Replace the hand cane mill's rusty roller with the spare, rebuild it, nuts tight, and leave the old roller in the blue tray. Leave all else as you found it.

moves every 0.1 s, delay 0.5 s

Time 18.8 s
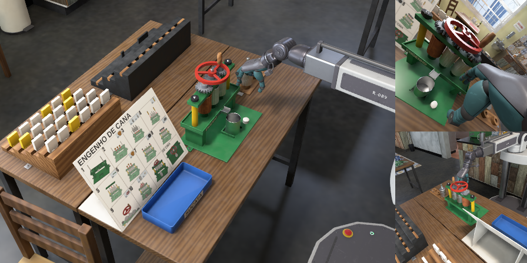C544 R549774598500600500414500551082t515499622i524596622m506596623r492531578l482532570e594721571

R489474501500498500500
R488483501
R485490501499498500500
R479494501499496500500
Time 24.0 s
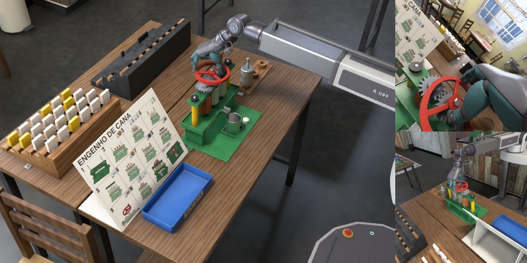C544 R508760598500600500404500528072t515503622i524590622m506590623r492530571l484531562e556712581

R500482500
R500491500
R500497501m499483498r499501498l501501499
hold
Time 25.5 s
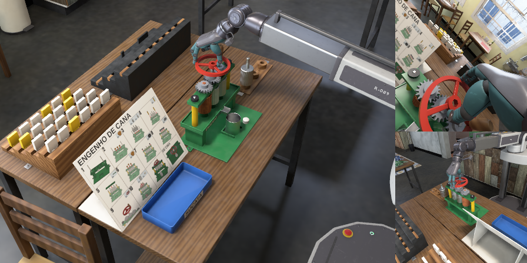C544 R511750599500600500404500528072t515503623i523590622m506590623r492528564l483531556e561703582

R518500509
R522505510
R528510513
R536515518
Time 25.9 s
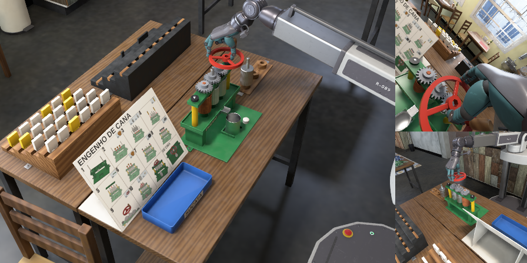C544 R523747605500600500404500528072t515503623i523590622m506590623r492528564l483531556e572701586

R542519520
R544524521
R541528520t501536493i499480500l500500501
R536535517
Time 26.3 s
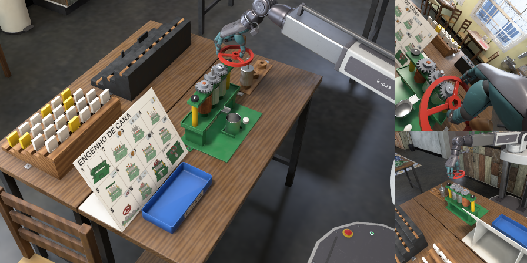C544 R533749610500600500404500528072t515503623i523590622m506590623r492528564l483531556e581703590

R530540514
R527543513
R526544513
R525545512
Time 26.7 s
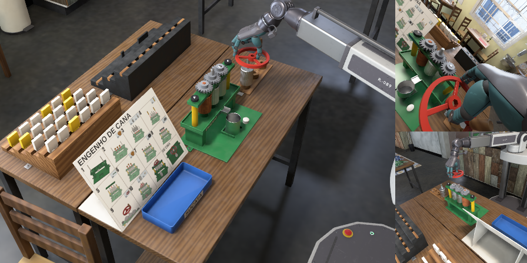C544 R553761619500600500404500528072t515503623i523590622m506590623r492528564l483531556e597713597

R525545512
R526545512
R526545512
R525544512
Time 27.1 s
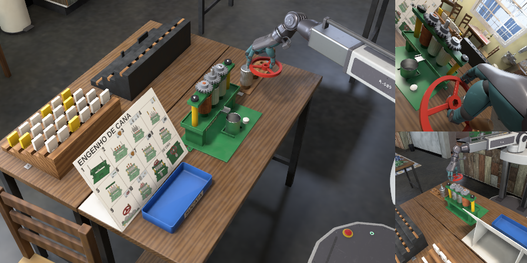C544 R565778624500600500404500527072t515504623i524590622m506590623r492528564l483531557e609729601

R523542511
R518536509
R513527506
R508519503
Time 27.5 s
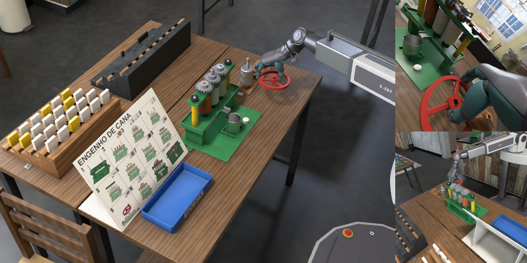C544 R578801630500600500404500527072t515504623i524590622m506590623r492528564l483531557e618747606

R504514501
R501511501
R500510501
R500506500
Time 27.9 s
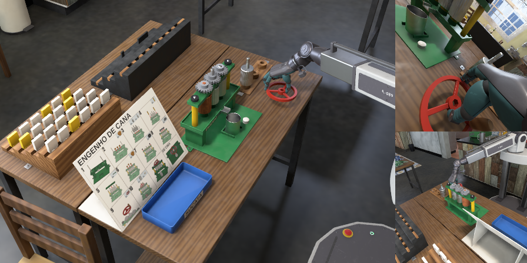C544 R585816634500600500404500527072t515504623i524590622m506590623r492528564l483531557e625761609

hold
R499500500
hold
R499501500t500527497i499484501m500486499
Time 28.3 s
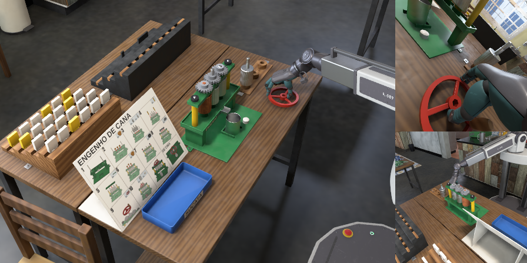C544 R587823635500600500404500528072t515504623i524590622m506590623r492528564l483531557e626766610

R500500500t500509500i500495501m500495500r500500499
Rt500499500i500501500m500501500r500500499
Rr499500500
Rm500501500r499500500
